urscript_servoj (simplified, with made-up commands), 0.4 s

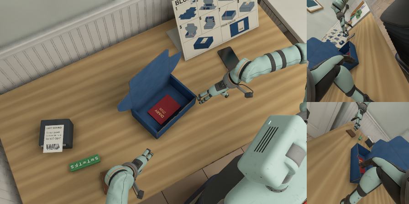R joints 68 84 -57 132 100 -56 22, 415 -166 128, 0 0 -100, 50 87 0, 81, tips 12 -15 100, 17 93 103, 3 95 102. L joints 31 77 -16 126 121 -78 -5, 399 233 116, -1 0 -100, -29 96 0, 81, tips 13 23 96, 18 -102 96, 3 -102 98. Torso joints 196. Base. Camera 160 362 1323, 31 -26 -91, -67 -74 -2
right: servoj([1.1900, 1.4628, -1.0031, 2.3119, 1.7534, -0.9728, 0.3791])
right: rq_move(0)
right: set_thumb([0.012, -0.015, 0.100])
right: set_index([0.017, 0.093, 0.103])
right: set_middle([0.003, 0.095, 0.102])
left: servoj([0.5385, 1.3450, -0.2710, 2.1952, 2.1159, -1.3676, -0.0850])
left: rq_move(0)
left: set_thumb([0.013, 0.023, 0.096])
left: set_index([0.018, -0.102, 0.096])
left: set_middle([0.003, -0.102, 0.098])
set_torso([0.196])
set_base([0.000, 0.000, 0.0000])

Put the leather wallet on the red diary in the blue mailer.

right: servoj([1.1299, 1.5454, -0.9752, 2.2015, 1.9247, -0.9325, 0.1051])
right: set_index([0.018, 0.095, 0.101])
left: servoj([0.3737, 1.3992, -0.1855, 2.1639, 1.8667, -1.2036, 0.1430])
left: set_thumb([0.014, 0.023, 0.096])
left: set_index([0.018, -0.101, 0.096])
left: set_middle([0.003, -0.102, 0.097])
set_torso([0.197])
set_base([0.000, 0.000, 0.0002])
